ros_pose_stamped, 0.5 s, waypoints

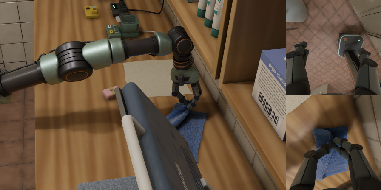R 490 -739 65, 10 -16 -98, 24 -95 18, 0, tips 0 -8 146, 12 8 147, -12 7 148. L 314 325 19, 0 0 -100, 0 -100 0, 126, tips 0 75 145, 12 -74 147, -12 -74 147. Camera -523 -1192 917, 68 42 -60, 55 -84 3
right_pose: {position: {x: 0.4897, y: -0.7387, z: 0.0649}, orientation: {x: 0.988, y: 0.125, z: 0.042, w: 0.087}}
right_gripper: {position: 0.0000}
right_thumb: {thumb_x: 0.0000, thumb_y: -0.0082, thumb_z: 0.1465}
right_index: {index_x: 0.0115, index_y: 0.0082, index_z: 0.1471}
right_middle: {middle_x: -0.0115, middle_y: 0.0067, middle_z: 0.1477}
left_pose: {position: {x: 0.3136, y: 0.3253, z: 0.0186}, orientation: {x: -1.000, y: 0.000, z: 0.001, w: 0.000}}
left_gripper: {position: 0.1261}
left_thumb: {thumb_x: 0.0000, thumb_y: 0.0752, thumb_z: 0.1454}
left_index: {index_x: 0.0115, index_y: -0.0741, index_z: 0.1465}
left_middle: {middle_x: -0.0115, middle_y: -0.0741, middle_z: 0.1465}

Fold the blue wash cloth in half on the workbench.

right_pose: {position: {x: 0.4996, y: -0.7592, z: 0.0344}, orientation: {x: 0.978, y: 0.166, z: 0.057, w: 0.113}}
right_gripper: {position: 0.0002}
right_thumb: {thumb_x: 0.0000, thumb_y: 0.0058, thumb_z: 0.1399}
right_index: {index_x: 0.0115, index_y: -0.0005, index_z: 0.1434}
right_middle: {middle_x: -0.0115, middle_y: -0.0035, middle_z: 0.1432}
left_pose: {position: {x: 0.3139, y: 0.3255, z: 0.0184}, orientation: {x: -1.000, y: 0.000, z: 0.000, w: 0.000}}
